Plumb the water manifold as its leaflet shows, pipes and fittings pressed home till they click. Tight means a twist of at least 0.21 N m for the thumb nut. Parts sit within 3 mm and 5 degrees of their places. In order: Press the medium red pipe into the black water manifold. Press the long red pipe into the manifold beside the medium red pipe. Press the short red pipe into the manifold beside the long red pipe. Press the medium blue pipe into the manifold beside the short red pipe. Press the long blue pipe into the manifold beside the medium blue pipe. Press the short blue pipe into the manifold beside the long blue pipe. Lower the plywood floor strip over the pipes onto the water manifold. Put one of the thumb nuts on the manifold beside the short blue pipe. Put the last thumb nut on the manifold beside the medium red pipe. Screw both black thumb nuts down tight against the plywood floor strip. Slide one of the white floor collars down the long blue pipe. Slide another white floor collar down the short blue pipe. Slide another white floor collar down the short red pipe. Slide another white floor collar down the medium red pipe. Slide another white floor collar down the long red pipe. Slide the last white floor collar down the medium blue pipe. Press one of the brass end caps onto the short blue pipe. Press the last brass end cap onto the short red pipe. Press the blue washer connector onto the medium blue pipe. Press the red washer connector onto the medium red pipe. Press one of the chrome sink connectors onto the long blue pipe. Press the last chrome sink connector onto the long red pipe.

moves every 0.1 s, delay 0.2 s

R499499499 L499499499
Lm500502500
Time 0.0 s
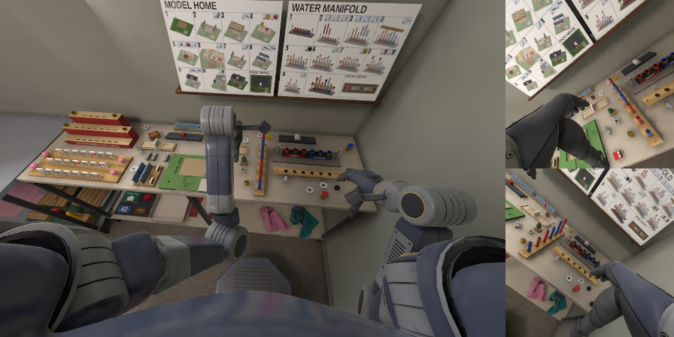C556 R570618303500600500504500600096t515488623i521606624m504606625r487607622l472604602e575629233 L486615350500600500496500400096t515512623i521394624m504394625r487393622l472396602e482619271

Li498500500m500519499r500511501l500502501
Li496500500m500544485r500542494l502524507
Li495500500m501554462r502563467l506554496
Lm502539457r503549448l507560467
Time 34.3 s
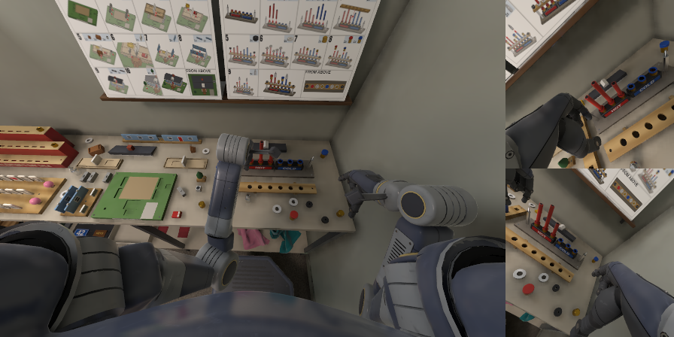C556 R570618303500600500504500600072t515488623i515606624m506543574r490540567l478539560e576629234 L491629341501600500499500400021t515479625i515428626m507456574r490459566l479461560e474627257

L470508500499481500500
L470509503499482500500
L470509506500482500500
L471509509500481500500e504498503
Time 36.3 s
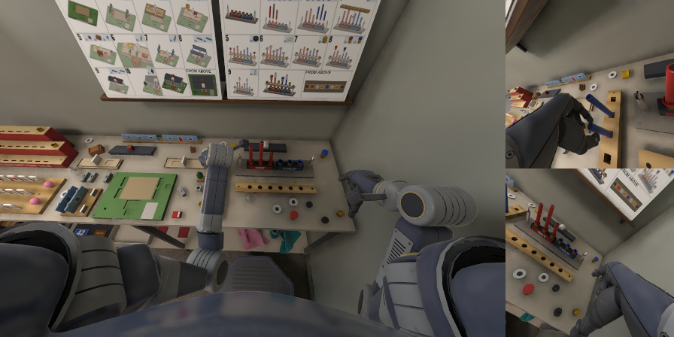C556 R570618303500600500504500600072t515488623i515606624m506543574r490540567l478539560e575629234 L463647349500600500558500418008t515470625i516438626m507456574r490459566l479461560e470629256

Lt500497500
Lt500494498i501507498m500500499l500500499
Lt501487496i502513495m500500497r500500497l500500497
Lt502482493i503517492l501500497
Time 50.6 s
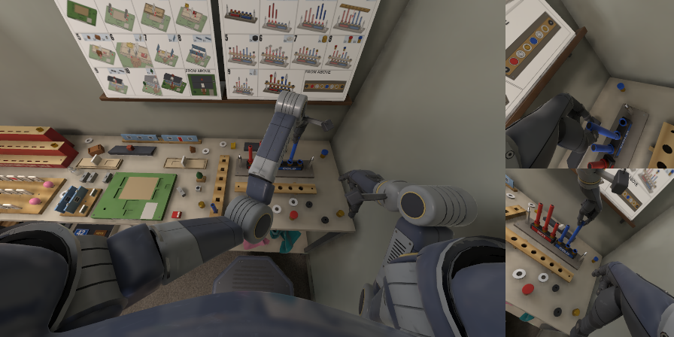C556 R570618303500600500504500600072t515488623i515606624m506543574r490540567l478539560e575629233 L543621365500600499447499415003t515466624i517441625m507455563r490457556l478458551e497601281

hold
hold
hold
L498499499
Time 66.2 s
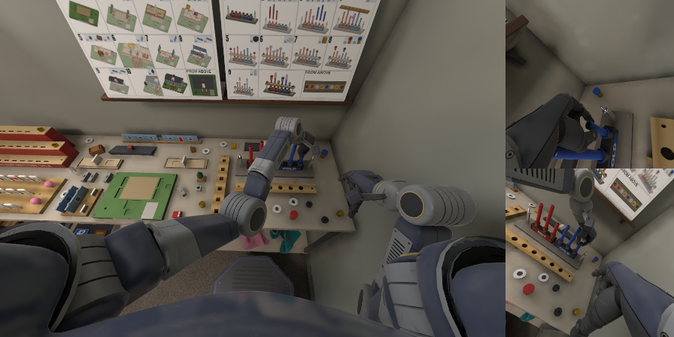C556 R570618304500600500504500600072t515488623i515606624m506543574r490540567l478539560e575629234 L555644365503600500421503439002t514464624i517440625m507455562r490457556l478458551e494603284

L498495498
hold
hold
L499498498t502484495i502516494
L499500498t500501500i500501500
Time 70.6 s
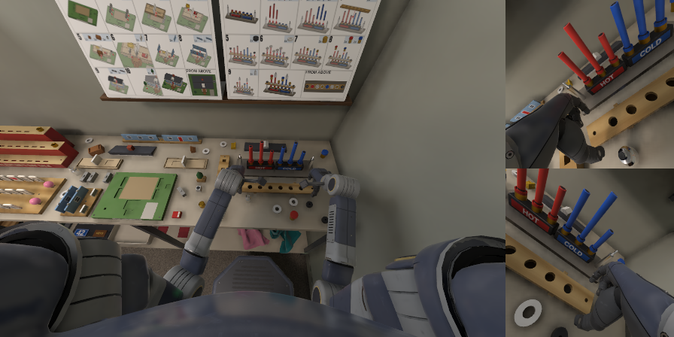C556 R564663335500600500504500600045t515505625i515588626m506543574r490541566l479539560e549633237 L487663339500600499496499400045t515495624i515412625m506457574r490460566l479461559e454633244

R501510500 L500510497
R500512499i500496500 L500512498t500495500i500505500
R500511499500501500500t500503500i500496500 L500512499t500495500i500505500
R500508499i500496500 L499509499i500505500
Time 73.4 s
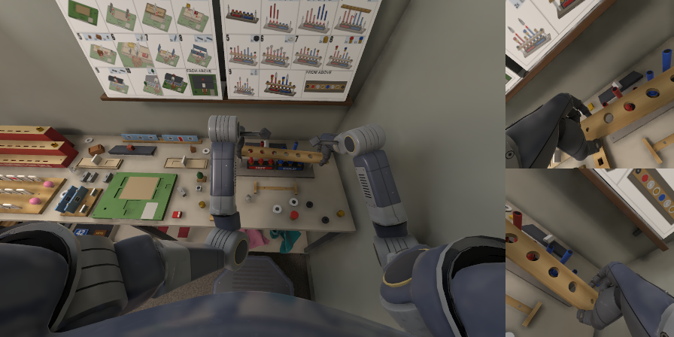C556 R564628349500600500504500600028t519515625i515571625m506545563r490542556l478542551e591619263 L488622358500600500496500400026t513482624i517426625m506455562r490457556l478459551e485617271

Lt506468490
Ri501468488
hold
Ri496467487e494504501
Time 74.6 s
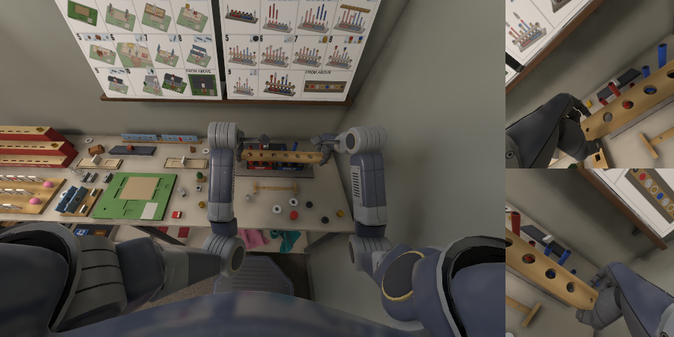C556 R565628349499600499504501600029t517514624i516570625m506545562r490543556l478542551e575626264 L487627352500600500496500400027t515482624i516426625m506455562r490457556l478459551e481622264

hold
R498499499
hold
Rt508537490
L500499499
R498493500 L500493500
R499485502t507536490 L500486501
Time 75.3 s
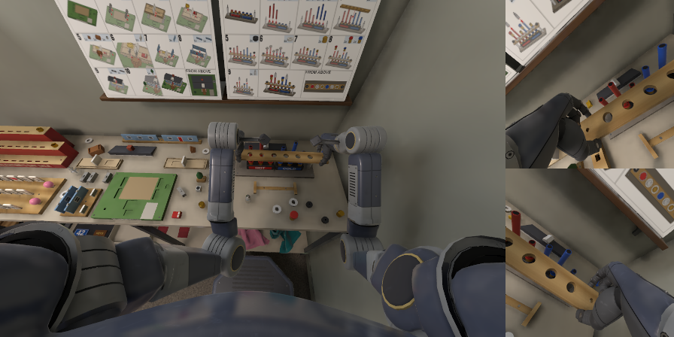C556 R564628349499600499504501600029t517514624i516570625m506545562r490543556l478542551e572626265 L487627352500600500496500400027t515482624i516426625m506455562r490457556l478459551e481622264

R499480512 L500481510
R499480525500500499500 L500481522500499500500
R499487533 L500489530
R499497534500500500500 L500498532500499499500t505468491
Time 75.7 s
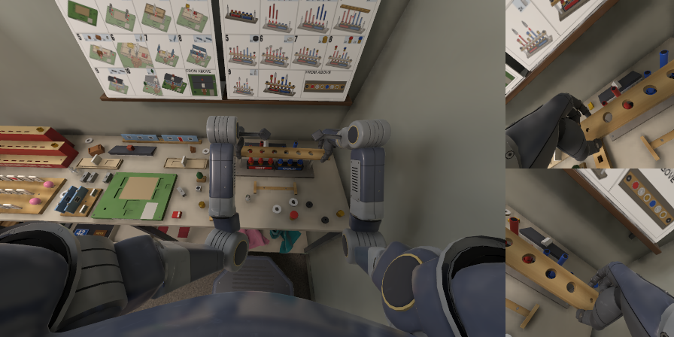C556 R565622353500600499504501600029t516514624i516571625m506545562r490543556l478542551e576622274 L487621356501600500496500400027t515482624i516426625m506455562r490457556l478459551e485617272

R499503524 L500504523
R499506510 L499506510
R499504502 L499504501
hold
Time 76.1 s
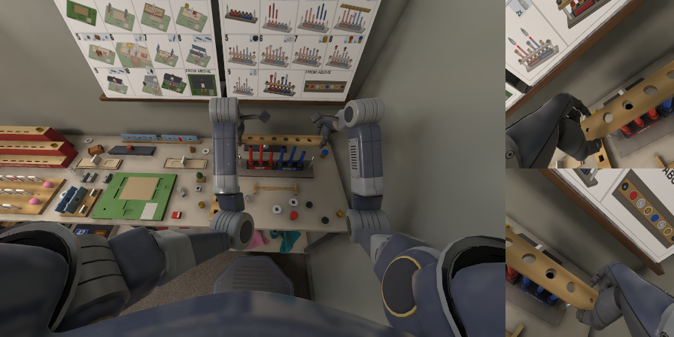C556 R565621365500600499503501600029t516514624i516571625m506545562r490543556l478542551e577617279 L488621366501600499498499400027t515482624i516426625m506455562r490457556l478459551e486613277

L500500499
hold
hold
R498501499 L499501499
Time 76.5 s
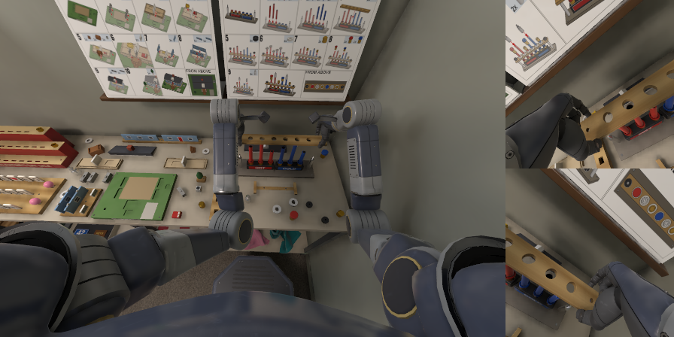C556 R565622366500600499503501600029t516514624i516571625m506545562r490543556l478542551e577618280 L488622367501600499498499400027t515482624i516426625m506455562r490457556l478459551e486614278

R498503498 L499503499
R498505498 L499505499
R499506499 L500507499
R499507499 L500507499
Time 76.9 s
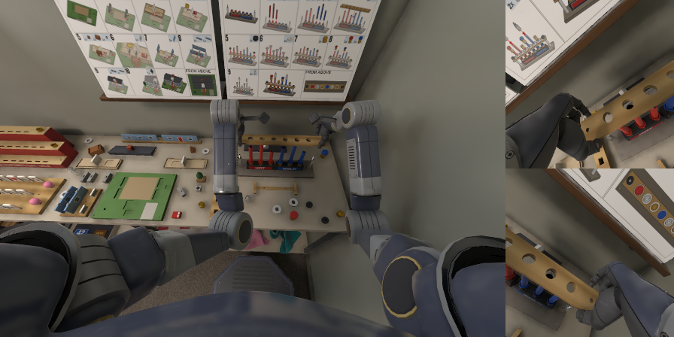C556 R565623365500600499503501600029t516514624i516571625m506545562r490543556l478542551e576618279 L488623367501600499498499400027t515482624i516426625m506455562r490457556l478459551e485614277

R499507499 L500507499
R499504499
R499501498t506536490 L500501498
hold
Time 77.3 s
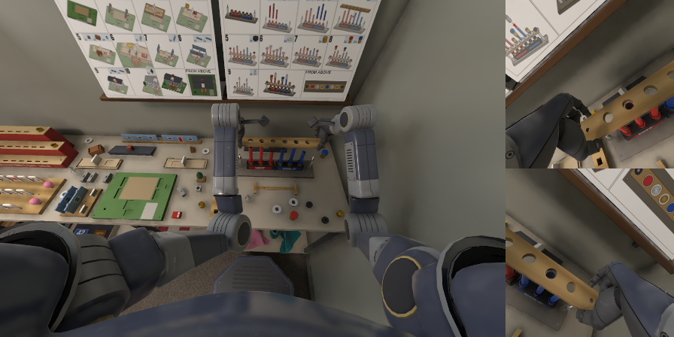C556 R565626365500600499503501600029t516514624i516571625m506545562r490543556l478542551e576619277 L488626367501600499498499400027t515482624i516426625m506455562r490457556l478459551e484615276

R499499499
L499500499
R499506499 L499507499e501500498
R499516499 L499516499
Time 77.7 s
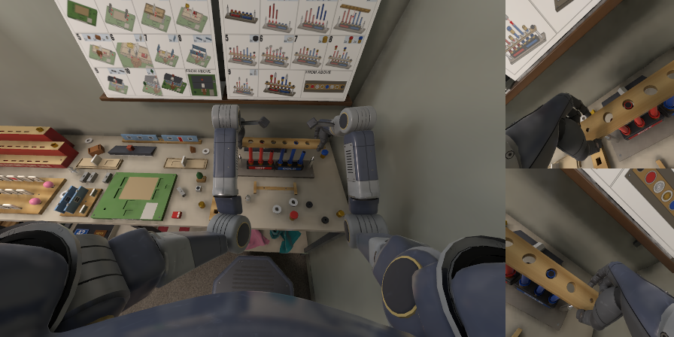C556 R565627365500600499503501600029t516514624i515571625m506545562r490543556l478542551e576620277 L488627367501600499498500400027t515482624i516426625m506455562r490457556l478459551e484616276

R499524499 L500523499
R499527499 L499528499
R499528499 L499529499
R499527499 L499528499
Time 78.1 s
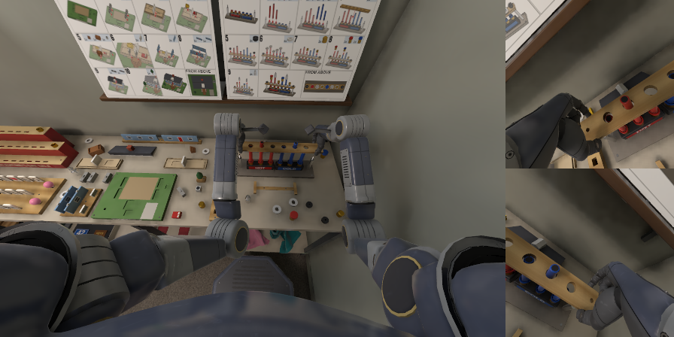C556 R565637365500600499503501600029t516514624i515571625m506545562r490543556l478542551e573623272 L488637367501600499498499400027t515482624i516426625m506455562r490457556l478459551e482619272

R499521498 L499521499
R499514498 L500513498
R500507499 L500506499
Lt506467490
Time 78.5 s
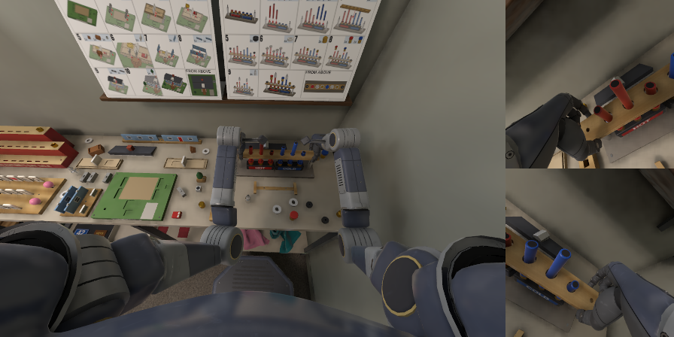C556 R565647365500600499503501600029t516514624i515571625m506545562r490543556l478542551e571625268 L488646367501600499498499400027t515482624i516426625m506455562r490457556l478459551e479622269

L499499499
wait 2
L499499499500500500500
R499500499 L499501499
R499503499 L500504499
R499506499 L499506499
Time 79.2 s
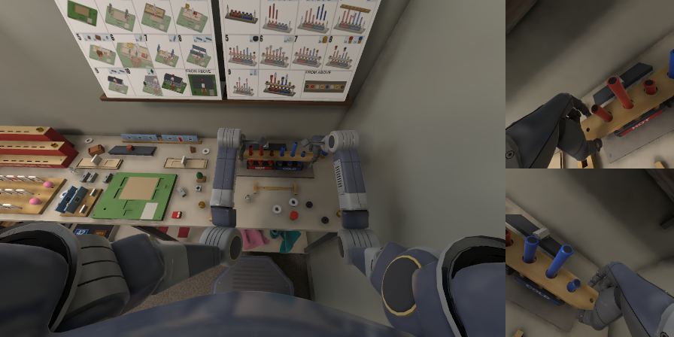C556 R565647365500600499503501600029t516514624i515571625m506545562r490543556l478542551e571625268 L488647367501600499497499400027t516482624i516426625m506455562r490457556l478459551e479622269

R499508499 L499507499
R499508499 L499508498
R499506499 L500506498
R499503499t505536490 L500504499
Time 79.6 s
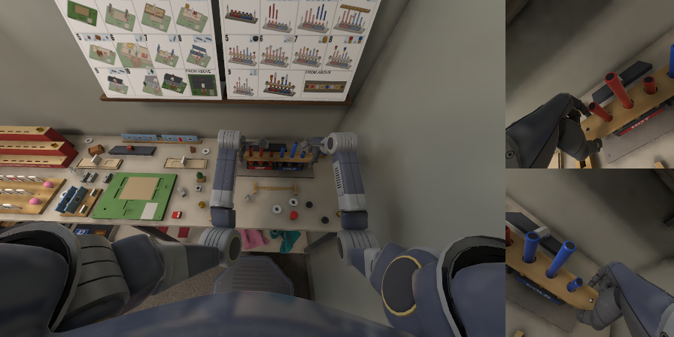C556 R565650365500600499503501600029t516514624i515571625m506545562r490543556l478542551e570626267 L488650367501600499497499400027t516482624i516426625m506455562r490457556l478459551e478623268

R499501499500501500500
hold
hold
R499500499t503522496i502481495 Lt503480496i501520495
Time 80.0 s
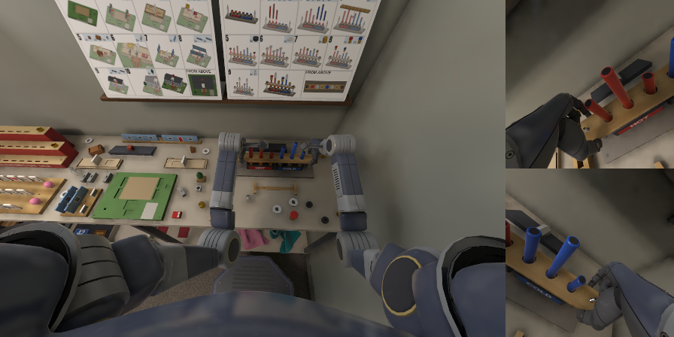C556 R565652366500600499503501600029t515514624i515571625m506545562r490543556l478542551e570626267 L488652368501600499497500400027t516482624i516426625m506455562r490457556l478459551e477623268

R499499499t500504500i500497500 L499499499t500496500i500504500
Rt500499500i500501500 Lt500501500i500499500
Rt500498500i500502500 Lt501502500i501498500
Rt501497500i500503500 Lt501503500i501497500
Rt501496500i500507500m500499502r500499501l500499501 Lt500506500i500494500m500501502r500501501l500501501
Rt500494500i500511500m500499506r500498504 Lt499507500i499492500m500502506r500501502l501503503
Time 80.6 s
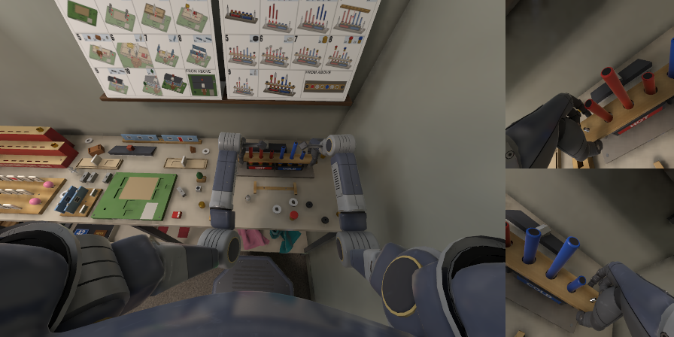C556 R565652365500600499504501600034t515511624i515574626m506545562r490543556l478542551e570626267 L488652367501600499497499400032t516485624i516423625m506455562r490457556l478459551e477623268

Rt500498500i500508500l500499504 Lt499505500i499495500m500502507r500502506l500502505
Rm500500506r500499507l501498505 Lt499501500m500501507r500501504
Rt500502500m500500506l501499505 L499499499m500500506r500501507l500500502
Rr500500504 Lt500499500l500499503
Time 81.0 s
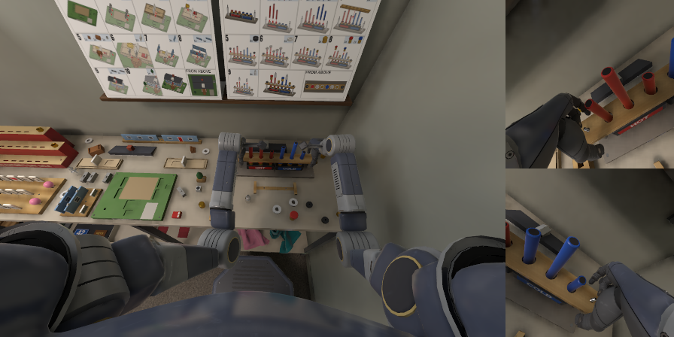C556 R565652365500600499504501600042t515507624i515584626m506544569r490541561l478540555e570626267 L488652367501600499497499400040t515492624i515416626m506457570r490459561l478461555e477623268

Rm500500503r500500502l500500503 Lr500501503
Rl500500502 Lr500500501l501500502
Rr500500501 Ll501500501
R500494499t500504500i500496500 L499494499m500500501
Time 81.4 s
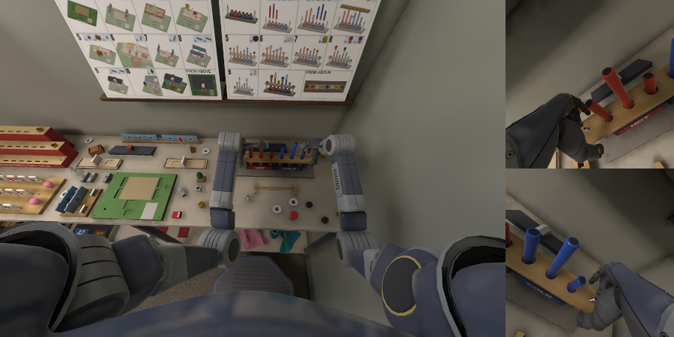C556 R565652365500600499504501600040t515509624i515584626m506544574r490540565l478539559e570626267 L487651367501600499497499400039t515491624i515416626m506457574r490460565l478460558e477623268

R499484499 L499485499l500500501
R500476495t500504500i500496500 L497480499
R501474489500499499500t500503500i500497500 L493480498e507495506
R502480477500497500500t500510499i501490499m500500498r500500498l501500499 L483485496500500501500
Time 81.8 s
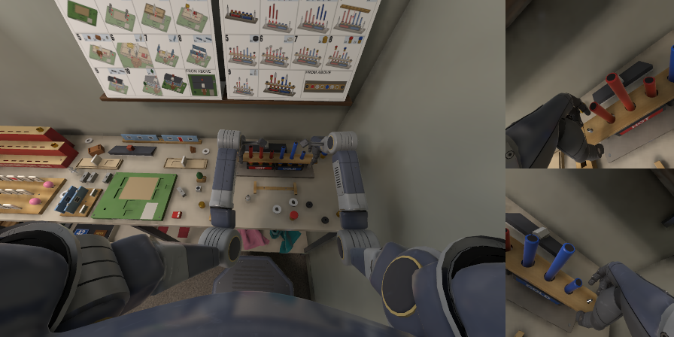C556 R565646365500600499504501600035t515512624i515580626m506544574r490540566l478539559e571625268 L487646367501600500497500400039t515491624i515416626m506457574r490460566l479460559e478622269

R504489462500495500500t500501500i500498500m500499500r500499500l501500500 L469491495
R506499452500495500500i500503500m500500501r500500501l500500501 L463496494501500501500
R505508450500495500500 L469499494
R505514451499494500500 L480501496
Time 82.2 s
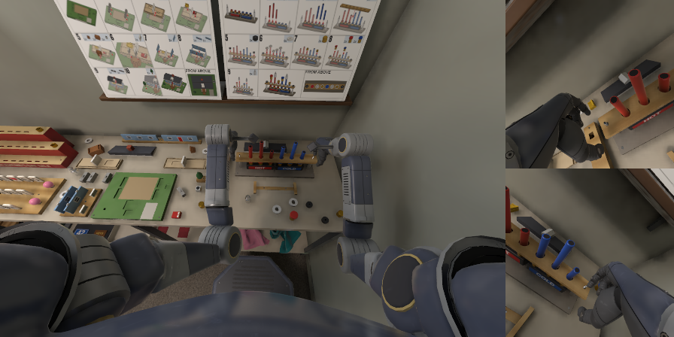C556 R567640350500600500498500600029t515516624i515576625m506543574r490540566l479539559e568629258 L476642366500600500497500400039t515491624i515416626m506457575r490460566l478460559e476623269

R506518452499494500500
R507521453499495500500 L498500500
R506523454500494500500
R506524455500494500500
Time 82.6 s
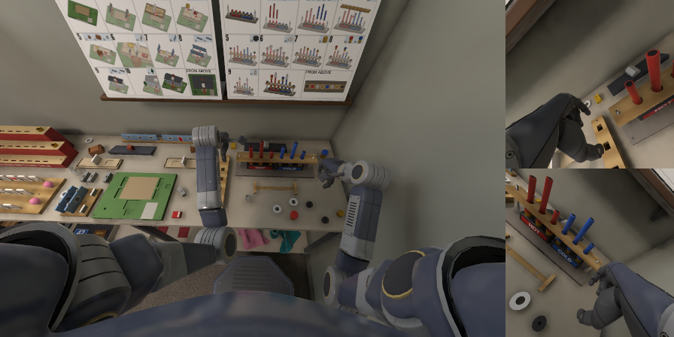C556 R570648329500600500489500599032t515515624i515579625m506544575r490540566l479539560e553633239 L471642365500600500497500400039t515491624i515416626m506457575r490460566l478460559e475623269

R505525456499495500500
R505525459499495500500
R505524463500495499500e468490488
R504519471500496499500e476492493
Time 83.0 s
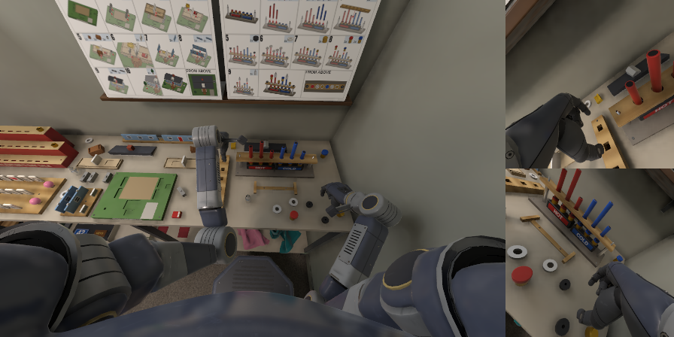C556 R572659310500600500481500598032t515515624i515579625m506544575r490540566l479539560e536630228 L471642365500600500497500400039t515491624i515416626m506457575r490460566l478460559e475623270

R502512482e487495497
R501506491
hold
hold
